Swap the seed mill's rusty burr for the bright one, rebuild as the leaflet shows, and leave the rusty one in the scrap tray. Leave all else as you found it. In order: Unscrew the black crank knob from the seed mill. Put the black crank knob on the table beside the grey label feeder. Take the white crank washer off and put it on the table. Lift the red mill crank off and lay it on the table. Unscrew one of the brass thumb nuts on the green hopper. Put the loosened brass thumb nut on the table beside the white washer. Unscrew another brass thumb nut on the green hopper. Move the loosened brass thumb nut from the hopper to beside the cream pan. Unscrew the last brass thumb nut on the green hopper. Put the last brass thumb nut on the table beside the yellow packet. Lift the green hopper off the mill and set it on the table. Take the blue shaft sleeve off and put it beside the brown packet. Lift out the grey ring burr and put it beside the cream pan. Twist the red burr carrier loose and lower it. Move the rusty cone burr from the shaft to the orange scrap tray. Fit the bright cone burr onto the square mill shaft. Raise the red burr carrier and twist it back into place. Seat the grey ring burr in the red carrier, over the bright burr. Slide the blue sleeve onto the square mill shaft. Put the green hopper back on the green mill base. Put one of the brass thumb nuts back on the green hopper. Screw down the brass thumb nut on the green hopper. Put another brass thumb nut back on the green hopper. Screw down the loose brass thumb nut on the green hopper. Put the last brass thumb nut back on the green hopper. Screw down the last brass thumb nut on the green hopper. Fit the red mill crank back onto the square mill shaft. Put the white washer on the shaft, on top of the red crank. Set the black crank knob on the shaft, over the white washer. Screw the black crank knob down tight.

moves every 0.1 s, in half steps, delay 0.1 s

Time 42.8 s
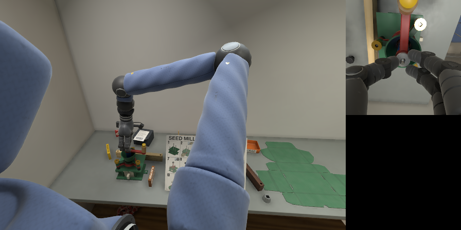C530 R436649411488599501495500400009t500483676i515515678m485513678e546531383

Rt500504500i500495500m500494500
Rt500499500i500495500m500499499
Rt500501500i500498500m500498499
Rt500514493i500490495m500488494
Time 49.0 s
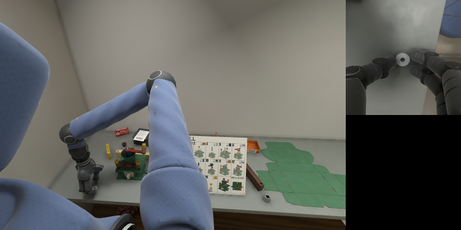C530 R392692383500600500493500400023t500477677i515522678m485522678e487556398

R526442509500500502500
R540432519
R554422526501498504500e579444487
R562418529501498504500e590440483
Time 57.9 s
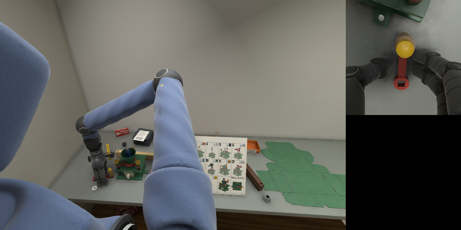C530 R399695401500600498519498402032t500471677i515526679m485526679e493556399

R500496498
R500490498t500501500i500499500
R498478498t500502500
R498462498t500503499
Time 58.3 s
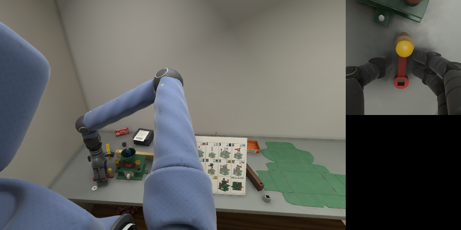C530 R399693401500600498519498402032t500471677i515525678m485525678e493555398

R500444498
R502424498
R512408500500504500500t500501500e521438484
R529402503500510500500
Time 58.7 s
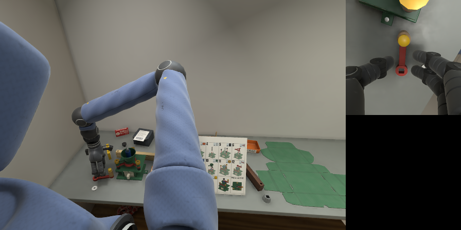C530 R400677401500600498518498402029t500473676i515525678m485525678e497544396

R546404506502514500500
R559412509502518500500
R563430509500518500500
R561450509500516498500
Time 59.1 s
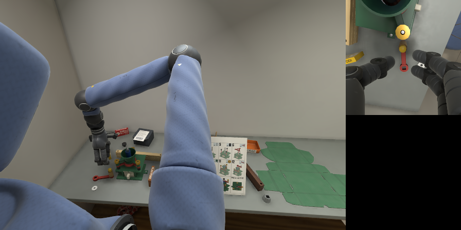C530 R412658403499600500505500400029t500474676i515525678m485525678e513532391

R548478507500512498500
R529504505500508498500e528502497
R514520501e511508502
R506520499
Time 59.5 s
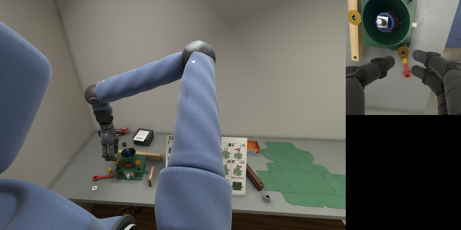C530 R420658404500600500499500400029t500474676i515525678m485525678e520531390

R502514498
hold
hold
hold
R498510500
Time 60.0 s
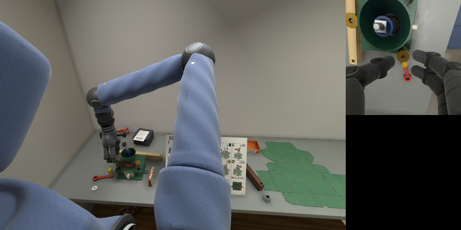C530 R421660404500600500499500400029t500474676i515525678m485525678e520532390

R498524500
R498532500
R498536498
R498528498
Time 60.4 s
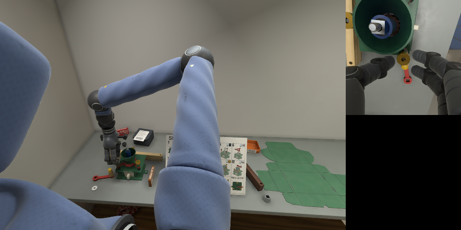C530 R421666404500600500499500400029t500474676i515525678m485525678e519537392

R498518498
R498508498
hold
hold
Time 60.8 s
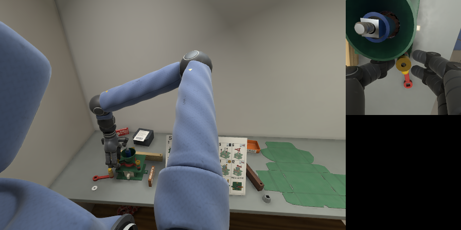C530 R421669404500600500499500400029t500474676i515525678m485525678e518539393

Rt500505500i500495500m500496500
hold
Rt500505500i500495500m500496500
Rt500499500i500495500m500496500
Rt500499500i500495500m500496500
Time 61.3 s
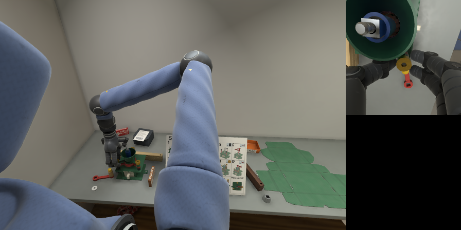C530 R421669405500600500499500400021t500477677i515520678m485522678e518539393

Ri500495500m500496500
Ri500499500m500496500
Rm500496500
Rm500499500
Rt500515494i500487495m500490496
Rt500527488i500478490m500481491
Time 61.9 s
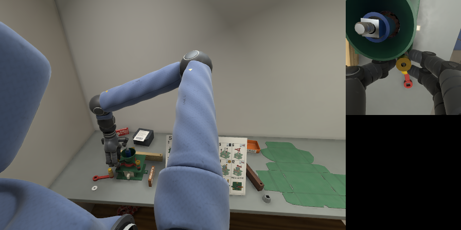C530 R421669404500600500499500400019t500476677i515518679m485518678e518539393

Rt500525489i500479491m500482492
R498498498502482500500t500527488i500478491m500480491
R495496497502450500500t500526488m500480491e493482495
R495496497500430500500t500527487i500479491m500478491
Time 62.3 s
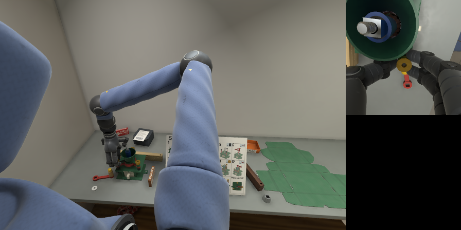C530 R421670405500600500510500400012t500480676i515514677m485516677e518537393

R495498497500422500500
R496496499500440500500t500530484i500475488m500477489
R496498499500470500500t500534481i500472486m500474487
Rt500535480i500471485m500473486e496494499
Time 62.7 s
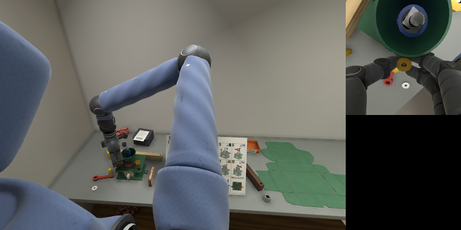C530 R420669404500600500555500417011t500480675i515514677m485514677e516534392

R498498498t500535480m500473486
Ri500471486
Rt500519492i500485494m500486494
Rt500499500i500500501m500499500
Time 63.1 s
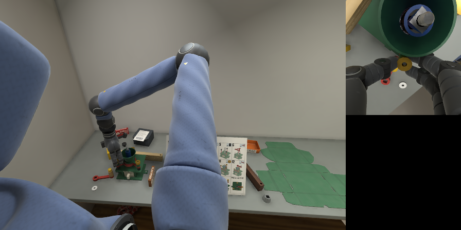C530 R420669404500600499556499417010t500481675i515514677m485514677e515532391

Rt500498500i500502500m500501500
Rt500497500i500503500m500502500
Rt500497499i500503499m500503499
Rt500496500i500508500m500507500
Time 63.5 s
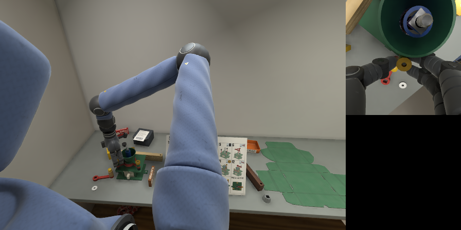C530 R420669404500600500556500417017t500477675i515517677m485517677e516532391

Rt500495501i500509500m500509500
Rt500498502i500509501
R500498498500514500500t500500501i500504501m500504501
R500498498500536500500i500501501m500501501
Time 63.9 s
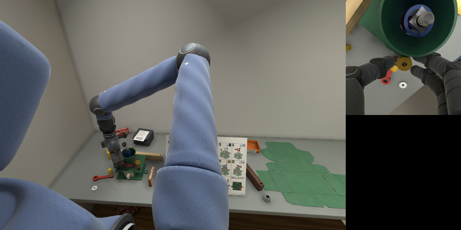C530 R420669404500600500553500415030t500473677i515526678m485525678e516533391

R511498502500536500500i500499500
R532500510500518500500
R539498503
R527498483t500499500
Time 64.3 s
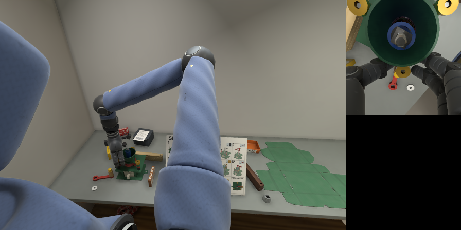C530 R426670405499600500538500407029t500474676i515525678m485525678e523535391

R499498474
R465498476
R447498477t500502500
R442498470t500506499e449504508
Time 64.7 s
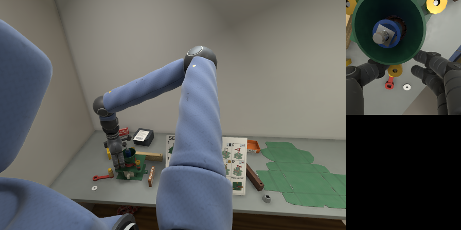C530 R422669402499600500537500407037t500466678i515525678m485525678e519535392

R452498485t500510498e456500504
R470498524t500509498
R494498546500500500500t500503499
R520500539t500499500
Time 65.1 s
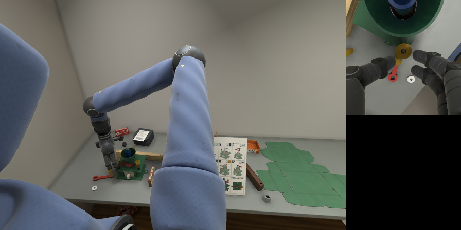C530 R416669404500600500538500407028t500476676i515528679m485525678e512535392

R538498527
R548498519i500492499
R547498499i500493498
R537498469i500498499m500492498
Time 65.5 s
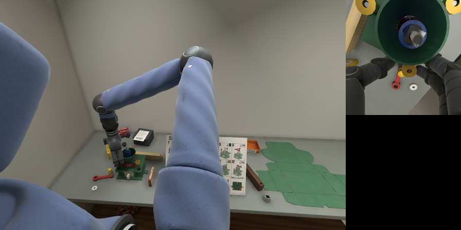C530 R425669408500600500538500407030t500474676i515525678m485529679e521535391

R508498456i500501500m500494498
R469498467i500501500m500498499e472496503
R447498475i500501501
R440498471
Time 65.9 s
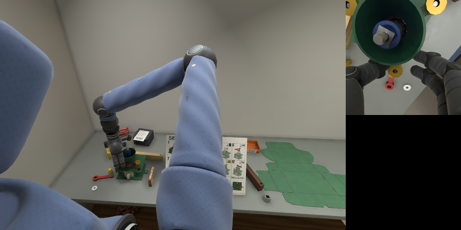C530 R422669402500600501537501407035t500467678i515525678m485524678e518534391

R452498485t500508499m500501501
R472498524t500508499
R494498546t500502500
R520500539
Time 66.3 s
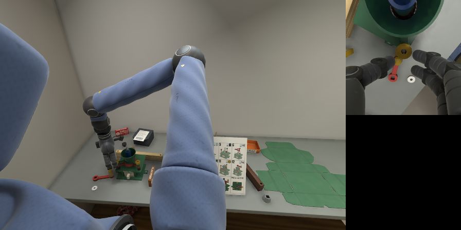C530 R416669404500600500538500407029t500475677i515528679m485525678e512535393

R538498527t500499500
R548498519t500499500i500491498
R549498499i500493498m500497499
R537498469i500498499m500492498e535492491
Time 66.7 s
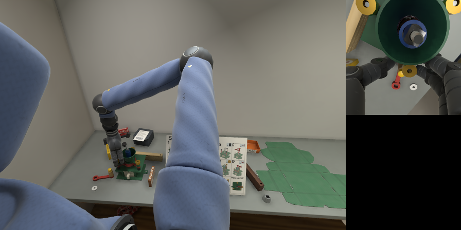C530 R425669408500600500538500407030t500474677i515524678m485529679e521535391

R506498456m500494498
R469496467m500498500
R449498475m500501500
R440500471i500501500m500501500
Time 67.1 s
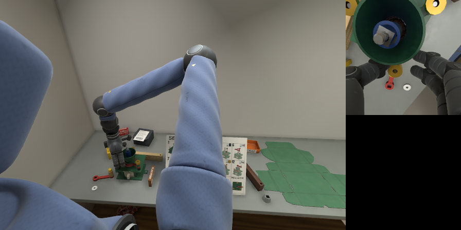C530 R422669402500600501537501407035t500466678i515524678m485524678e518534392

R450498485t500509498
R472496524t500509498
R496498545t500502499
R520500539e516500499
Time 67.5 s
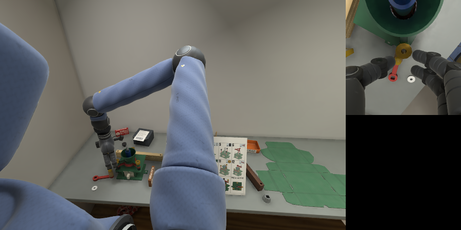C530 R416669404500600500538500407029t500475676i515528678m485525678e513535393

R525498524t500498500
R512498510i500492499
R500498502i500491498
Ri500491499m500498500
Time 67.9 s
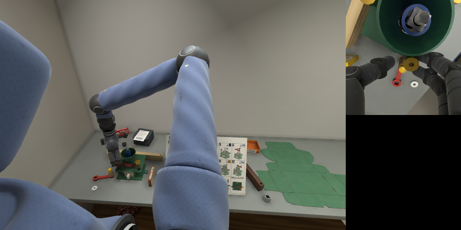C530 R419669407500600500538500407032t500474676i515530679m485527678e515535392

Ri500491498
R502498502i500490498m500497500
R524498508i500489498m500496500
R542498506m500495499
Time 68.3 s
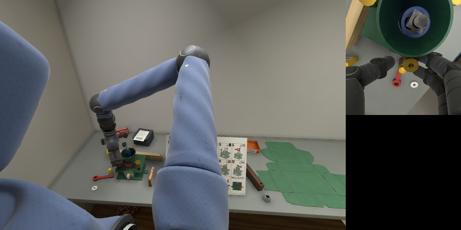C530 R421669408500600500538500407031t500474676i515523678m485531679e517534392

R541500482i500498499m500491498
R520498457i500504500m500490497
R486496460i500505500m500497499
R454498474i500504501m500501500
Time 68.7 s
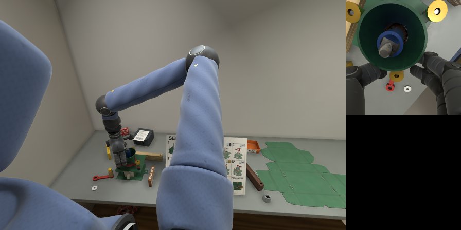C530 R426669402500600500538501407028t500472677i515523677m485522677e522534391

R442498474t500502500m500503501e450502507
R446498474t500507499i500501501
R465498507t500509498
R483498540t500505499
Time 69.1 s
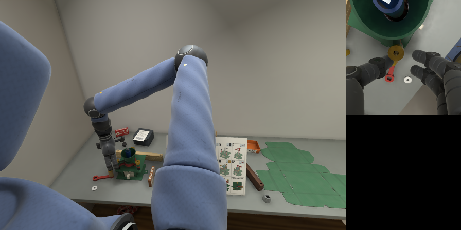C530 R416669401500600500538500407029t500473677i515525678m485525678e513534392

R510498543t500501500
R530498531t500499500
R545498524i500493498
R549498509t500499500i500492498
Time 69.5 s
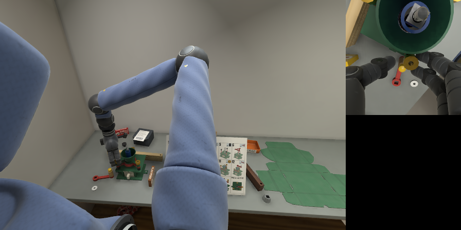C530 R421669408500600499538500407032t500474676i515527679m485531679e517535392

R543500482i500497499m500494499e539492491
R522500457m500492498
R484496460i500501500m500497499
R454496474m500499500
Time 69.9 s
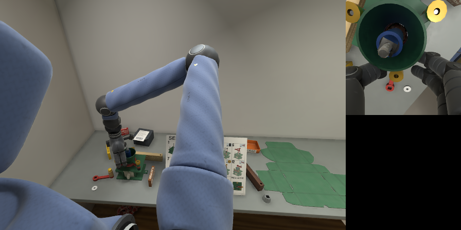C530 R426669402500600500538500407030t500471677i515524678m485524678e522533391

R442498474
R444500474t500508498m500501500
R463498507t500510498
R483498542t500505499
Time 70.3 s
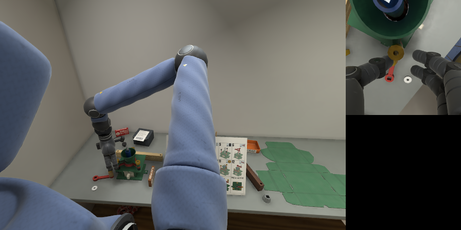C530 R416669401500600500538500407029t500474676i515525678m485525678e513534392

R510498545t500501500
R532498531t500498500e528498497
R547498522i500493499e541492492
R549498509i500491498
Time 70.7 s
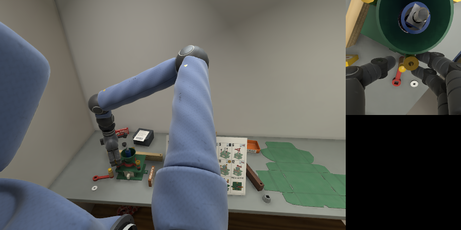C530 R421669408500600500538500407033t500474676i515527678m485531679e517534392

R541498482i500497499m500494499
R521498459i500499500m500492499
R484498460m500497500
R454498474i500501501m500499500
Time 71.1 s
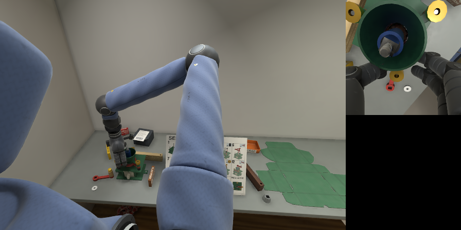C530 R426669402500600500538500407030t500472676i515524678m485524678e522533391

R442498474t500502500m500501500
R446500474t500507499
R465498507t500509499
R483496542
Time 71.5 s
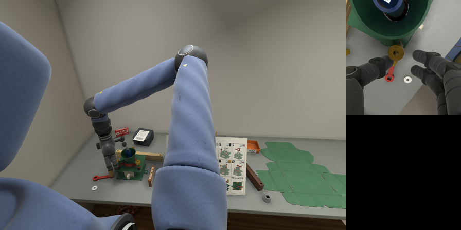C530 R416669401500600500538500407029t500473677i515525678m485525678e513535392

R510498545t500501500e506498499
R532500531t500499500e526494495
R545498522i500493498e546502495
R549498509i500491497e550502495
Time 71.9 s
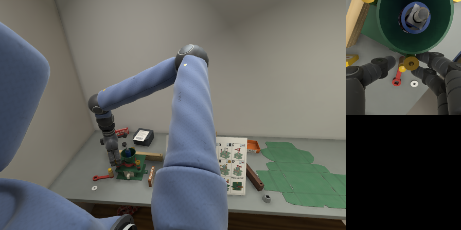C530 R421669408500600500538500407032t500474677i515527679m485531679e517534392

R543498482i500497499m500494499
R527498458m500492498
R510498466m500497499
Rm500499500
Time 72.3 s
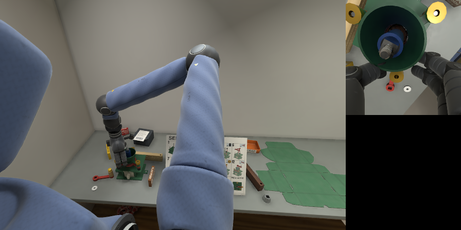C530 R428669403500600500538500408032t500470677i515524678m485524678e523533390

Ri500501500
Rt500505499
R497496494t500505499
R476496490t500506499
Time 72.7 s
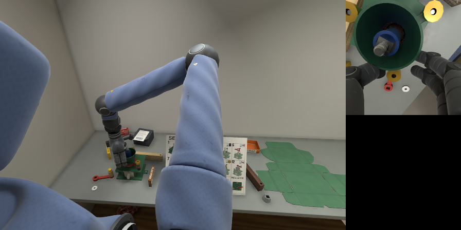C530 R427669403500600500538500408032t500471677i515525678m485525678e523533390

R454498484t500506499
R442498474
R442498472t500510497
R460498505t500513497e468504504
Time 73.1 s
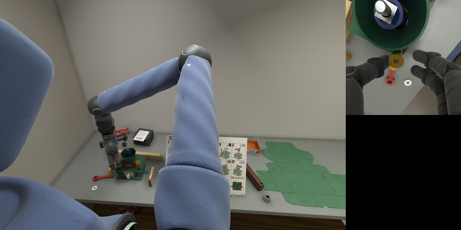C530 R417669399500600500538500407031t500472677i515525678m485525678e514534392

R483498540e484504503
R510498543t500499500e510504500
R530500531t500496501i500499500
R545498524t500495501i500493499
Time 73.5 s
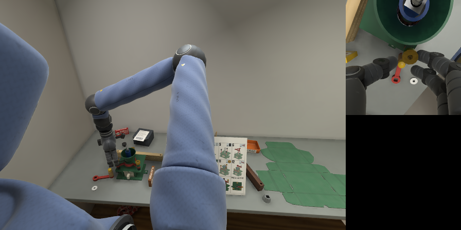C530 R419669407500600500538500407029t500477676i515532679m485525678e515534392

R549496509i500491499
R543498480i500496499
R520500457i500499500m500492498
R485498462i500501500m500497499
